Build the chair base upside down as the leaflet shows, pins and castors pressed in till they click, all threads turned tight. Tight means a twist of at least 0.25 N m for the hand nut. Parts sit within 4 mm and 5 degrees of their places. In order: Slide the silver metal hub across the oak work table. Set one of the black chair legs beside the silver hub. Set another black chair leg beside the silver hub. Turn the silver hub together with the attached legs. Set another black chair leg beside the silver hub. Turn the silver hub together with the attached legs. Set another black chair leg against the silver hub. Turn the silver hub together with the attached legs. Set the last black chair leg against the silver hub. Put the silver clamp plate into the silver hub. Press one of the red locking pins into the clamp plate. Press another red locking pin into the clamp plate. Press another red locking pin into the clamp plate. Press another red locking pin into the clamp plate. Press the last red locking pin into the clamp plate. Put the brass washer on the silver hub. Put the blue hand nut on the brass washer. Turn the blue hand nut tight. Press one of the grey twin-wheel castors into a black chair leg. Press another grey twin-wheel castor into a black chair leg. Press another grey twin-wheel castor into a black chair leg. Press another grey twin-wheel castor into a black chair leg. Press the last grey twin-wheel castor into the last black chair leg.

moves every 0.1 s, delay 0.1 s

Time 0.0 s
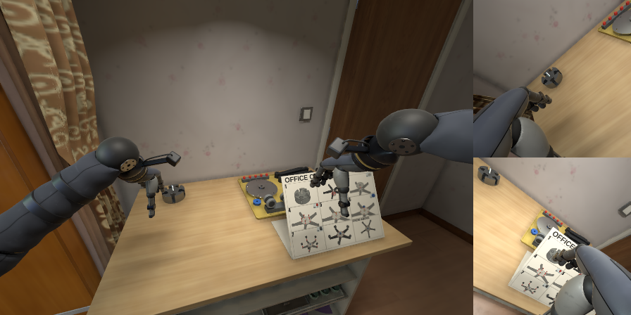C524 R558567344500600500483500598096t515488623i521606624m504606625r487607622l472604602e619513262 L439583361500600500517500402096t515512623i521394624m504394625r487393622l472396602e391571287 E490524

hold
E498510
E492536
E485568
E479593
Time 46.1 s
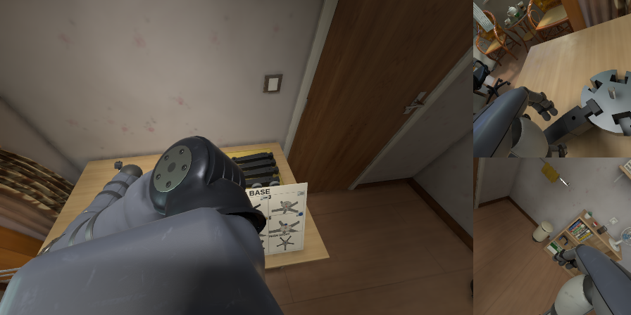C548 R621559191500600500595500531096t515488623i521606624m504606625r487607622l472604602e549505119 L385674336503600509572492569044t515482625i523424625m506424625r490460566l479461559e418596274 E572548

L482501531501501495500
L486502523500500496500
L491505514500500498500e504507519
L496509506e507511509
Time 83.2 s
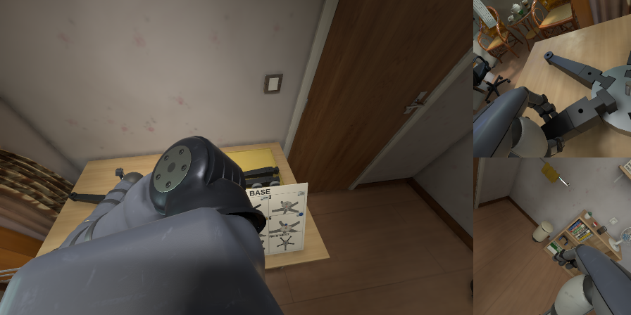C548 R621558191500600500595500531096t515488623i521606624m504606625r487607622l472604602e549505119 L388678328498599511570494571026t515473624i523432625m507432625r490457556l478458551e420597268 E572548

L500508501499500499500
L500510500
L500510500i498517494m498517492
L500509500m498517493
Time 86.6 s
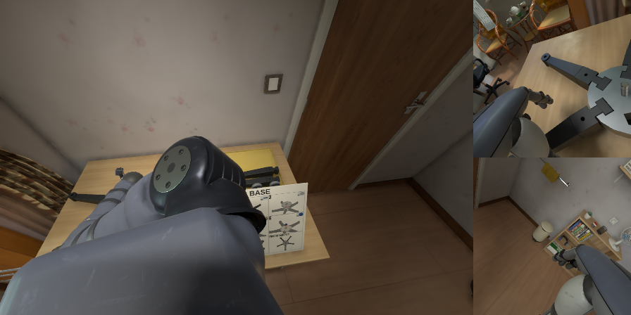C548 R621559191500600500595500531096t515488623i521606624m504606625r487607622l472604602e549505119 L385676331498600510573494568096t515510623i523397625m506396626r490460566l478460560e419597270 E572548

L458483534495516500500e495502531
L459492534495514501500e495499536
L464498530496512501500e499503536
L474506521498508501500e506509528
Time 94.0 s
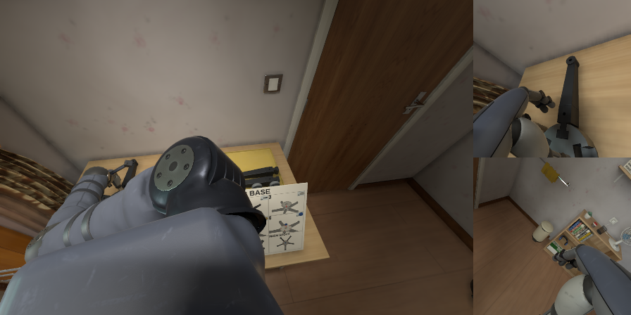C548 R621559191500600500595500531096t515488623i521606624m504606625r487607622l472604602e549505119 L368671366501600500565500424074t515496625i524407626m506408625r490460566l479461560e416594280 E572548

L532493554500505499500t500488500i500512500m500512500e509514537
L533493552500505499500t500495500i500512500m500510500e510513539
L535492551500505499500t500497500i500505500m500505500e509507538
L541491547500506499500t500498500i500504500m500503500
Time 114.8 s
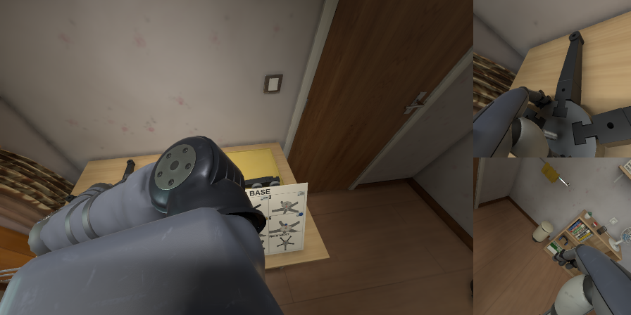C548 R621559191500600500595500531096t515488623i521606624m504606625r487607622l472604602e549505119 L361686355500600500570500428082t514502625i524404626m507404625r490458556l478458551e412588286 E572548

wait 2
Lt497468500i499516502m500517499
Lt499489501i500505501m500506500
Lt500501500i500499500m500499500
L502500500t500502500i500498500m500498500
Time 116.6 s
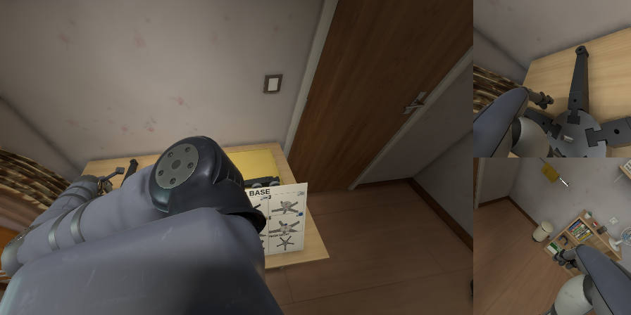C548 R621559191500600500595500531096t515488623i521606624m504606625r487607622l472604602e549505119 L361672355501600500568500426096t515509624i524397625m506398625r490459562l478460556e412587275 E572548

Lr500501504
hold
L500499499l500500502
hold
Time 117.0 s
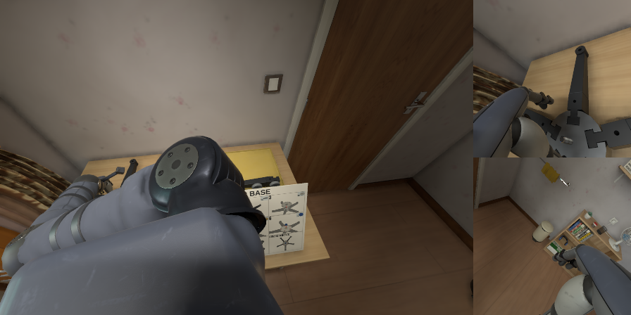C548 R621559191500600500595500531096t515488623i521606624m504606625r487607622l472604602e549505119 L361672355500600500568500426096t515509624i524397625m506398625r490460565l478461558e412587275 E572548

L509498501500501500500t500491500i500507500m500509500l501500502e503504494
L525496505500503500500t500487500i500510500m500512500e509513486
L541493508500505500500t500488500i500510499m500512500e513517480
L553489510499506500500t500489500i500510500m500512500e509508481
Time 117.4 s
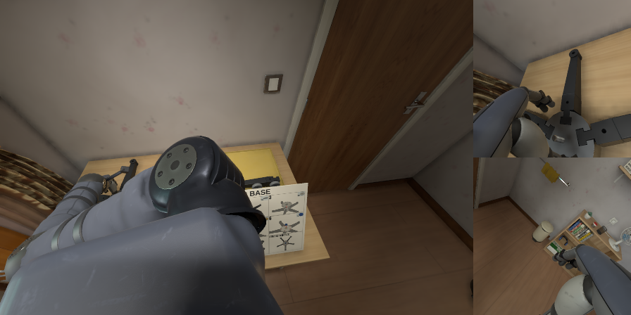C548 R621559191500600500595500531096t515488623i521606624m504606625r487607622l472604602e549505118 L371670357500600500565500424074t515497624i524407625m506409625r490460566l479461560e416591270 E572548

L560487511499507500500t500487500i500512500m500512500e498491488
L561487512499509499500t500487500i500512500m500512500e493484494
L562489511499510498500i500511500m500505500e495488497
L562490511499510498500t500498500i500505500m500505500e499497500
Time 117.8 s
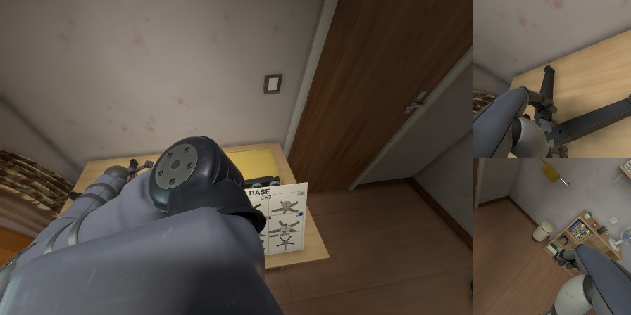C548 R621559191500600500595500531096t515488623i521606624m504606625r487607622l472604602e549505119 L393665361500600499556499417049t515484624i524420625m506421625r490460566l479461560e415588267 E572548

L562489511499510499500t500502500i499500500m500501500e501503502
L562488512499510499500t501492499i499504499m500506499l500500499e505512504
L562488512499510499500t500498500i500502500m500501500l499500500e510521506
L562488512499510499500t500491499i500506499m500505499l500500499e514527508
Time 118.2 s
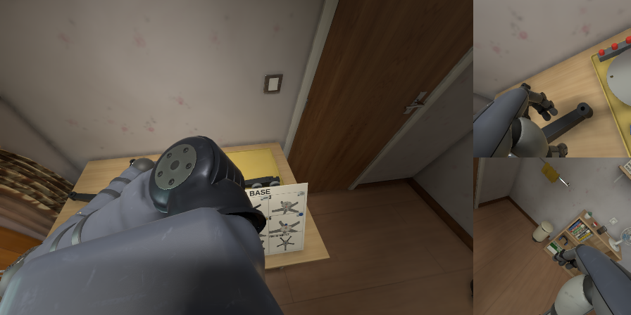C548 R621559191500600500595500531096t515488623i521606624m504606625r487607622l472604602e549505119 L420660366501600498544498410040t515480624i523425625m506425625r490460566l479461559e416590267 E572548

L562488512499510499500t500503500i500499500m500499500l500500501
L561488512499510500500
L561488512499510500500
L562488512499510499500
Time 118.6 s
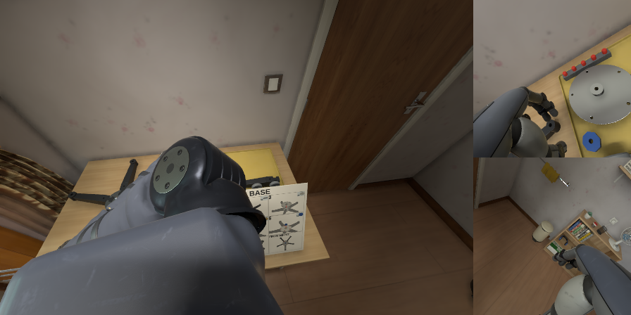C548 R621559191500600500595500531096t515488623i521606624m504606625r487607622l472604602e549505119 L450654371501600496528496404041t515481624i523425625m506425625r490460566l479461560e421602276 E572548

L562488512499510499500
L561488512499509500500e510516540
L559489511499508500500e513515542
L555489510500507500500e516514541
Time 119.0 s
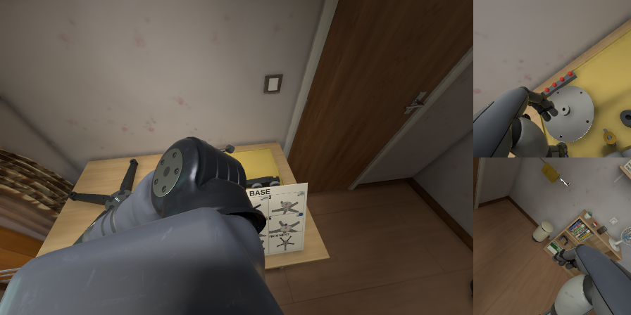C548 R621559191500600500595500531096t515488623i521606624m504606625r487607622l472604602e549505119 L473650375500600495517495402042t515482624i523425625m506425625r490460566l479461560e425607288 E572548

L546491509500506499500
L535493507499505499500
L522495504
L510497501500501500500
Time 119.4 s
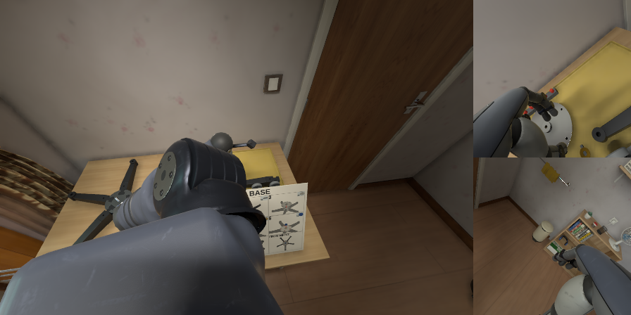C548 R621559191500600500595500531096t515488623i521606624m504606625r487607622l472604602e549505119 L491646378501600495509495401042t515482624i523425625m506425625r490460566l479461560e431612303 E572548

hold
L499500500
hold
Le493492505
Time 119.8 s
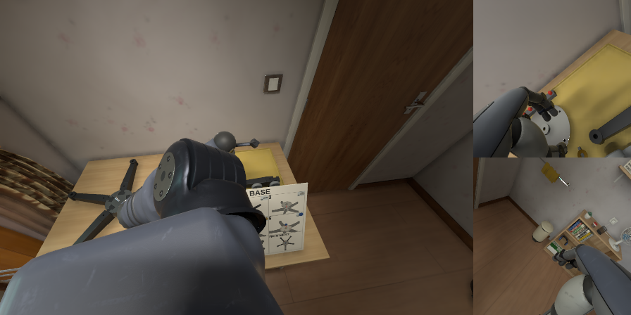C548 R621559191500600500595500531096t515488623i521606624m504606625r487607622l472604602e549505119 L492646379501600495508495400042t515482624i523425625m506425625r490460566l479461560e433613305 E572548

Le483478515
Le477467523
L500500500e478464525
Le482462526
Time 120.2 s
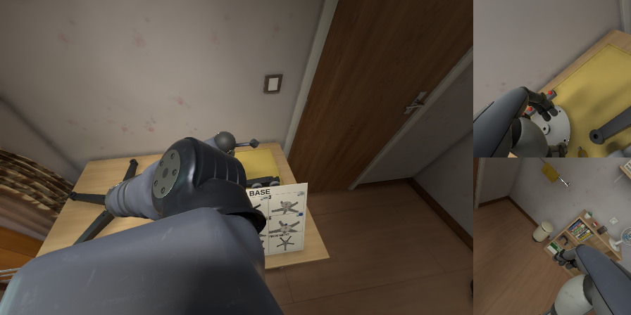C548 R621559191500600500595500531096t515488623i521606624m504606625r487607622l472604602e549505119 L492646379500600495508495400042t515482624i523425625m506425625r490460566l479461560e427605311 E572548

Le485461526
Le488460527
Le492461526
Le496472518
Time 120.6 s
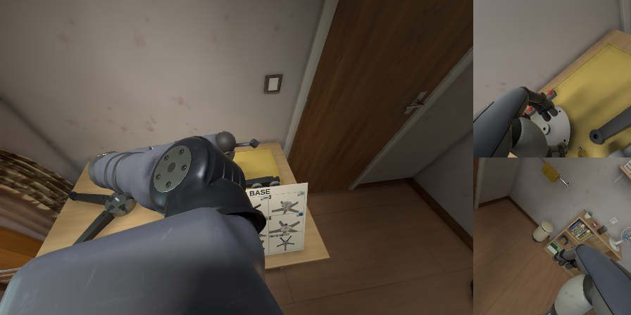C548 R621559191500600500595500531096t515488623i521606624m504606625r487607622l472604602e549505119 L492646379500600495508495400042t515482624i523425625m506425625r490460566l479461560e420588322 E572548

L500500500
hold
hold
L512505511500500499500e511515506
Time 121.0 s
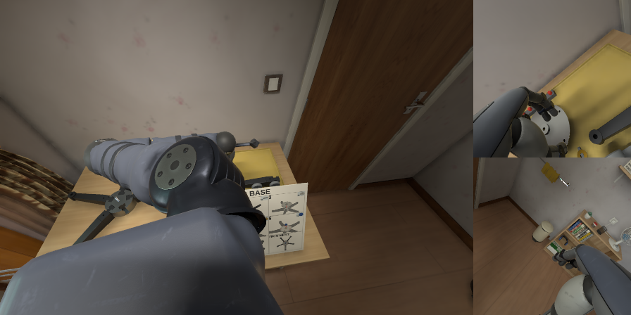C548 R621559191500600500595500531096t515488623i521606624m504606625r487607622l472604602e549505119 L492646379501600495508495400042t515482624i523425625m506425625r490460566l479461560e419581326 E572548

L526511523499499498500e525534511
L541518526498499497500e536539519
L551522520498500496500e541530527
L556523506499500496500e541523526
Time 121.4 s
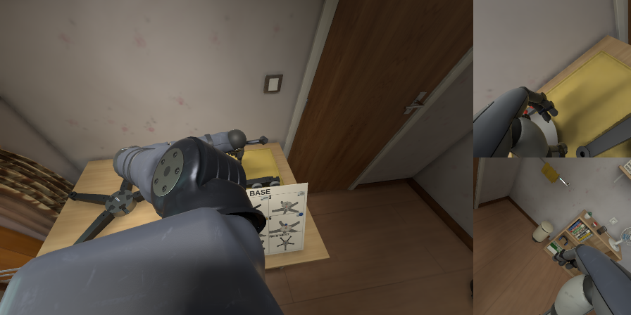C548 R621559191500600500595500531096t515488623i521606624m504606625r487607622l472604602e549505118 L508653387505600492509492401042t515482624i523425625m506425625r490460566l479461560e433595334 E572548

L554523492499499496500e539522518
L543529483499499496500e531524505
L530535482499500496500e523524495
L516535488e514519491
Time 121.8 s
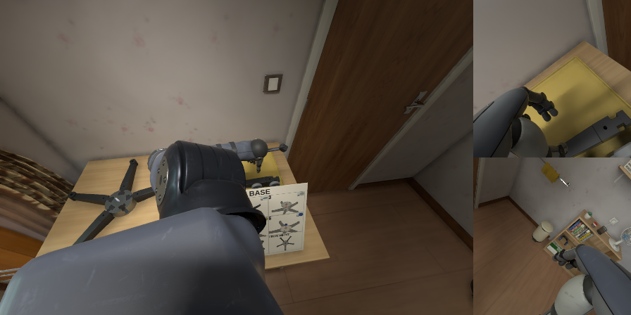C548 R621559191500600500595500531096t515488623i521606624m504606625r487607622l472604602e549505119 L525664383509599491509490401042t515482624i523425625m506425625r490460566l479461560e445602339 E572548

L506530495500500498500e508513492
L501518499
hold
L499500499
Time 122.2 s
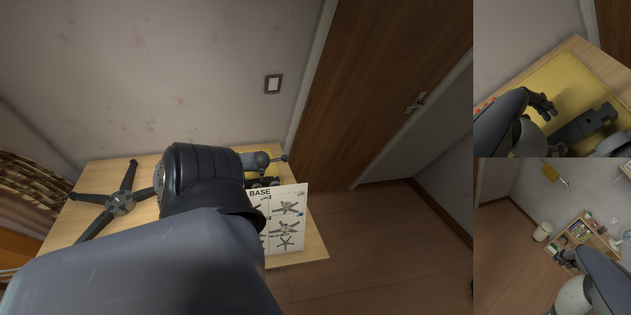C548 R621559191500600500595500531096t515488623i521606624m504606625r487607622l472604602e549505118 L529674381511599491509490401042t515482624i523425625m506425625r490460566l479461560e449608336 E572548

hold
hold
hold
L500513501
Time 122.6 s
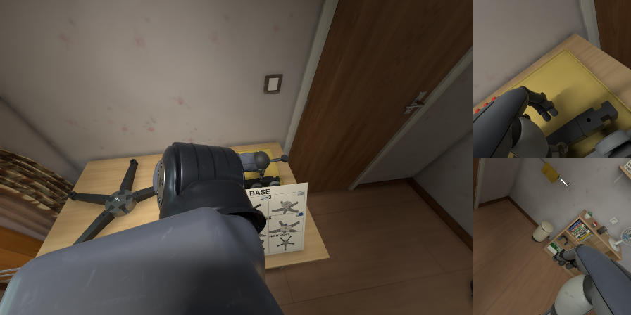C548 R621559191500600500595500531096t515488623i521606624m504606625r487607622l472604602e549505119 L528674381512599491509490401042t515482624i523425625m506425625r490460566l479461560e449608336 E572548

L501526501
L501528501
L500521501
L499512500
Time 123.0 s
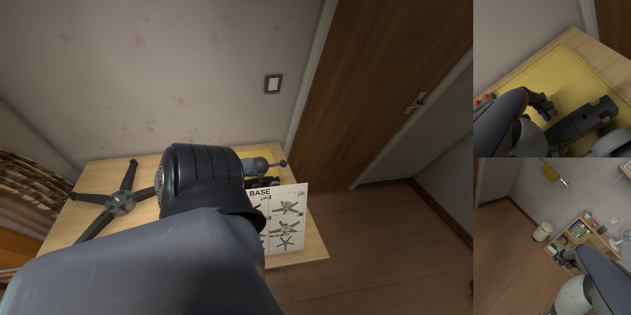C548 R621559191500600500595500531096t515488623i521606624m504606625r487607622l472604602e549505119 L529683381511599490509489401042t515482624i523425625m506425625r490460566l479461560e451611334 E572548

hold
hold
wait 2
L501500499t500492500i500507500m500507500
L501500497t500488500i500511500m500511500
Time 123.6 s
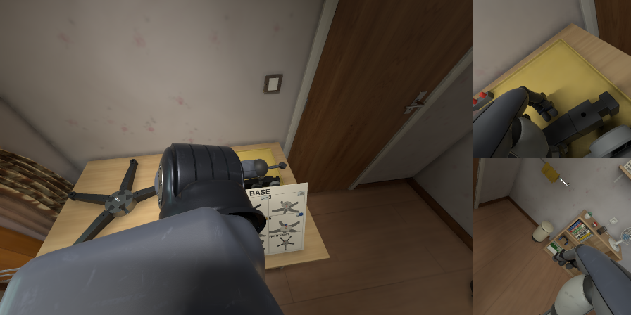C548 R621559191500600500595500531096t515488623i521606624m504606625r487607622l472604602e549505119 L528685382512599491509490401042t515482624i523425625m506425625r490460566l479461560e452612333 E572548

L500499497t500498500i501505500m500504500
L500500498t501492498i500499499m500499499r500500499l500500499
L500500499t502479494i499505498m500505497r500500498l501500497
Lt503465486i498513496m499513494r500500497
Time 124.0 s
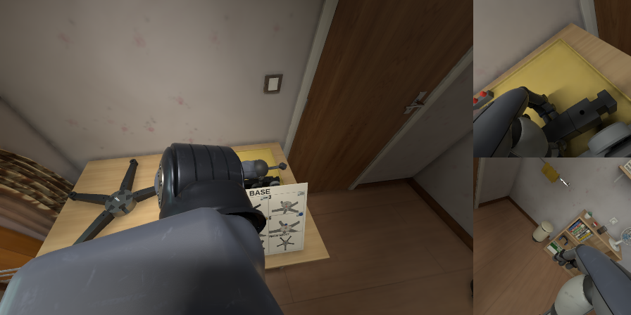C548 R621559191500600500595500531096t515488623i521606624m504606625r487607622l472604602e549505119 L529685380511599491509490401030t515476624i524430625m506431624r490460565l478461560e452613332 E572548

Lt504466486i498517495m499515494r500500497
Lt504465485i498521493m499520492r500500497l501500497
Li498522493r500500497
Lr500500497
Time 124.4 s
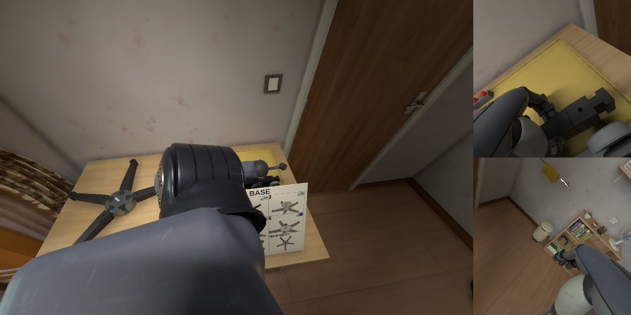C548 R621559191500600500595500531096t515488623i521606624m504606625r487607622l472604602e549505119 L529685380512599491509490401026t515472623i523430625m506431624r491460562l479461557e452613332 E572548

Li498520494r500500497l500500498
hold
Lt504464484m499518493r499499498l500500498
hold
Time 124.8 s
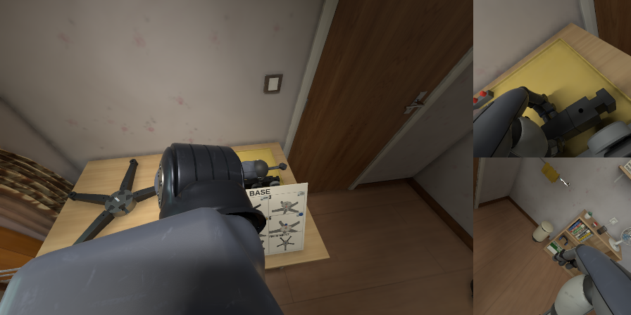C548 R621559191500600500595500531096t515488623i521606624m504606625r487607622l472604602e549505119 L529685380512599491509490401026t516473624i524432625m506432624r491460558l479461553e452613332 E572548

hold
Lr500499499l500499499
hold
hold
Lr500499499l500499499
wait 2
L500484500r499498499l500499500
L499468499e491487510
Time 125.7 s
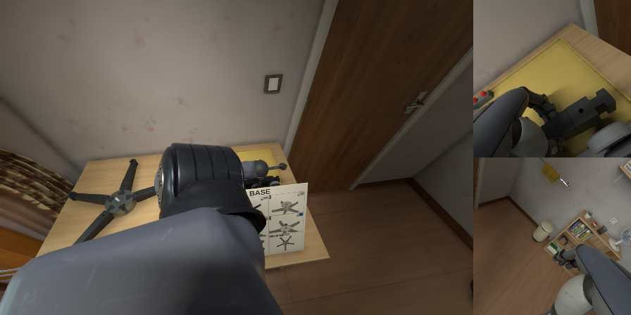C548 R621559191500600500595500531096t515488623i521606624m504606625r487607622l472604602e549505119 L529685380511599491509489401026t516473624i524432625m506432625r490458556l478459551e452613332 E572548

L493452499500497500500e485481511
L483446497500493501500e480481506
L465453494500486501500e473484493
L448469490499480500500e466489478
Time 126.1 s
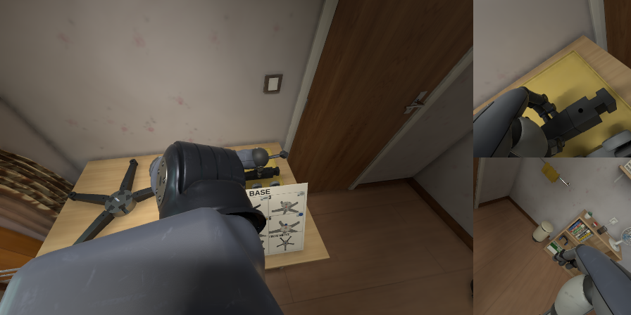C548 R621559191500600500595500531096t515488623i521606624m504606625r487607622l472604602e549505118 L521663379512599492520490402026t516473624i524432625m506432625r490457556l478458551e442605334 E572548

L437483489499477500500e464493467
L434492489500475500500e466496461
L433497487500473501500e471497457
L434500485500472501500e475497455
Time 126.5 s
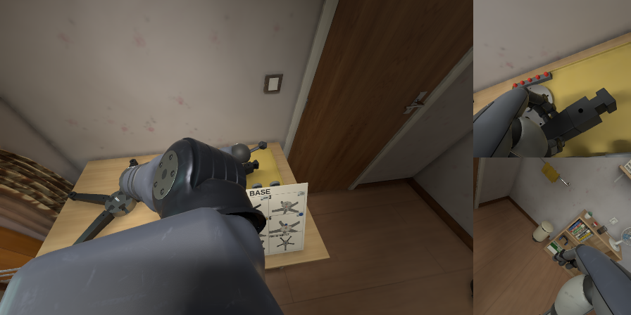C548 R621559191500600500595500531096t515488623i521606624m504606625r487607622l472604602e549505119 L495658374515599497553489416026t515473624i524432625m506432625r490457556l478458551e428602318 E572548

L435500483500471501500e479496454
L435500480500470501500e483496454
L436500479500470501500e490501450
L437500478500469500500e499508446
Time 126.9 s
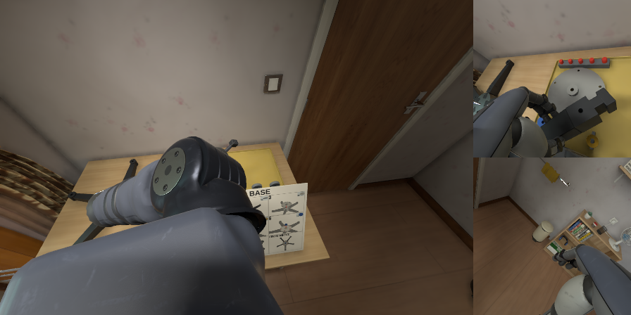C548 R621559191500600500595500531096t515488623i521606624m504606625r487607622l472604602e549505119 L467658367515599503583489446026t516473624i524432625m506432625r490457556l478458551e421601297 E572548

L438500476500469500500
L438500475500469501500
L438500475499470501500e500496466
L439500475499470501500e500495470
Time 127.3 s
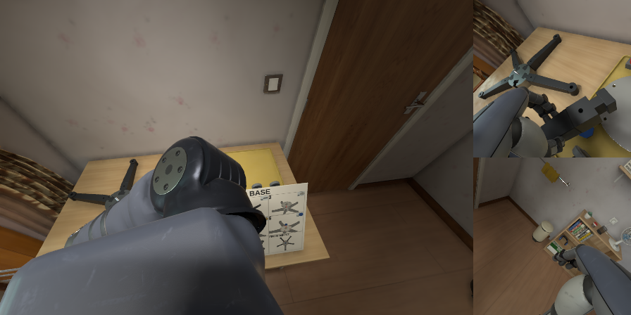C548 R621559191500600500595500531096t515488623i521606624m504606625r487607622l472604602e549505119 L440658357512599509599489488026t515473624i524432625m506432625r490457556l478458551e421602278 E572548

L440499473500470501500e502495473
L441499471500471500500e501493476
L442500469500473500500e490478482
L444501467500474501500e479463488
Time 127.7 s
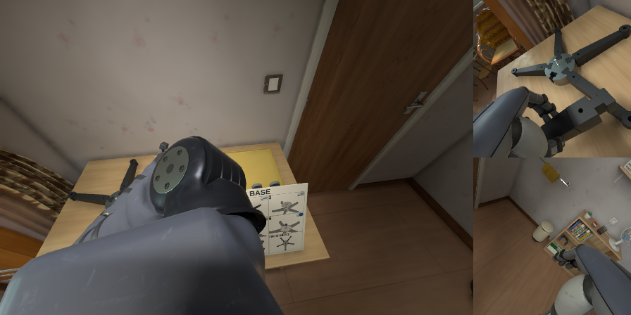C548 R621559191500600500595500531096t515488623i521606624m504606625r487607622l472604602e549505119 L418659347508599513596489525026t515473624i524432625m506432625r490457556l478458551e422600270 E572548

L444504467500475501500e480462491
L446509468499476500500e491478491
L453519472499479500500t504465485i497520493m499519491e498492496
L464528478500482500500e499500502
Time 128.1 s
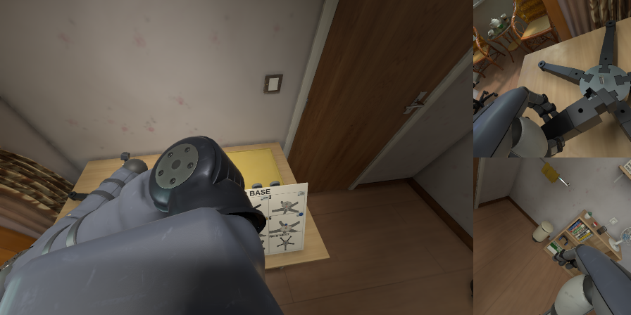C548 R621559191500600500595500531096t515488623i521606624m504606625r487607622l472604602e549505119 L394662333503599514581489558026t515473624i524432625m506432625r489457556l478458551e415587265 E572548

L479530486500489501500e501506506
L491526494e503510506
L498515499
hold
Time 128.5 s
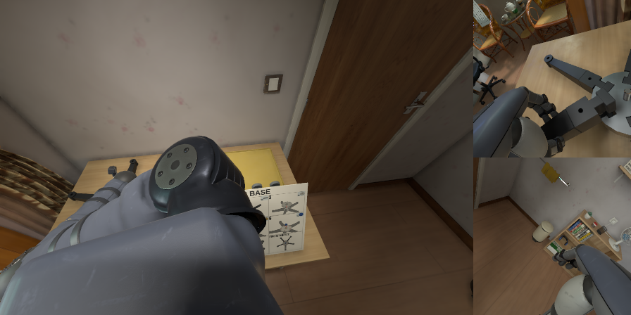C548 R621559191500600500595500531096t515488623i521606624m504606625r487607622l472604602e549505119 L386674328500599515572490568026t516473624i524432625m506432624r489457556l478458551e416589266 E572548

hold
L500499499
hold
L501500500499500500500
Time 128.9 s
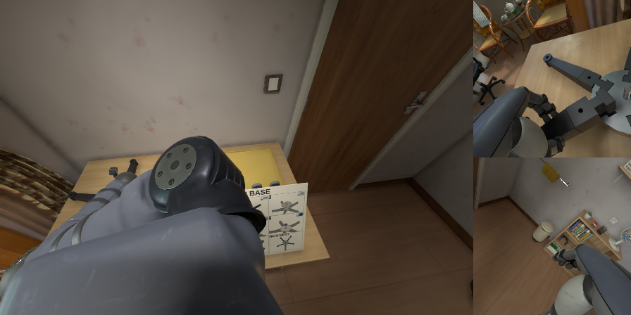C548 R621559191500600500595500531096t515488623i521606624m504606625r487607622l472604602e549505119 L386674328500599515572490568026t516473624i524432625m506432624r489457556l478458551e416590267 E572548

L502500500
L502501500498500500500
Le503506501
L501502500
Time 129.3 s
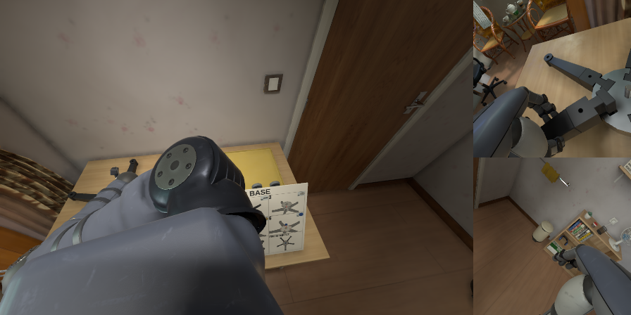C548 R621559191500600500595500531096t515488623i521606624m504606625r487607622l472604602e549505119 L386675328500599512572491568026t516473624i524432625m506432624r489457556l478458551e416590267 E572548

L501503500
L500504500
L500504500
L500504500
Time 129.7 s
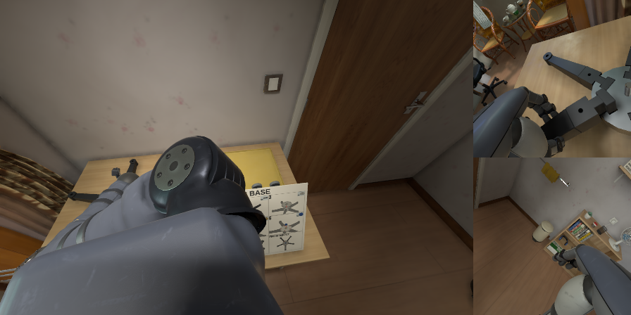C548 R621559191500600500595500531096t515488623i521606624m504606625r487607622l472604602e549505119 L386676328500599512572491568026t516473624i524432625m506432624r489457556l478458551e417593268 E572548

L501503500e505507500
L501502500e505507499
hold
hold
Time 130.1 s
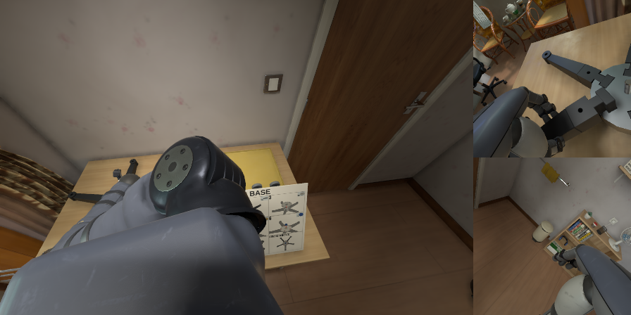C548 R621559191500600500595500531096t515488623i521606624m504606625r487607622l472604602e549505119 L386678328500599512572492568026t516473624i524432625m506432624r489457556l478458551e419595267 E572548

hold
L499502500498501499500
L499505501497501498500
L499508501
L500510501499500500500
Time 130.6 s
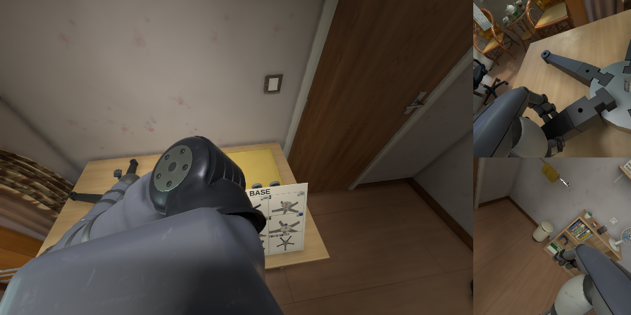C548 R621559191500600500595500531096t515488623i521606624m504606625r487607622l472604602e549505119 L386680328502599510573492568026t516473624i524432625m506432624r490457556l478458551e418595269 E572548

L500510500
L500509500
L500507499
L500506500
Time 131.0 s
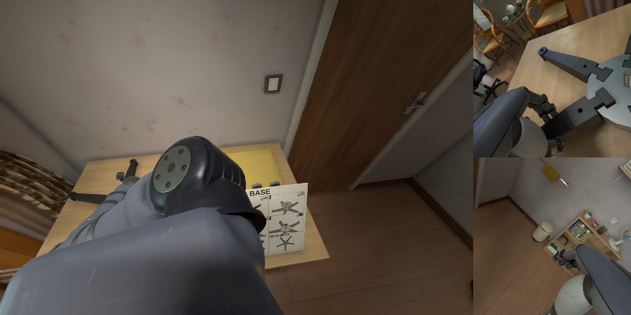C548 R621559191500600500595500531096t515488623i521606624m504606625r487607622l472604602e549505119 L386684328501600509573493568026t516473624i524432625m506432624r489457556l478458551e419598271 E572548

L500506500501500501500
L501505499
L501502499501500501500
hold
